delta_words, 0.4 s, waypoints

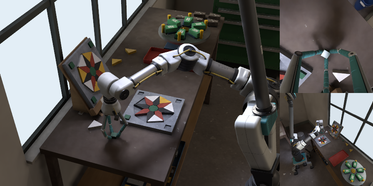R -132 1159 1189, 1 100 0, -99 1 16, 28, tips 0 -21 199, 18 10 199, -18 10 199. Base. Camera 1974, -1 61 79, 100 1 0

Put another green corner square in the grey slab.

R right 26 up 37 away 20 tipaway 0 close 15t500505499i491496497m509496497 B500500500
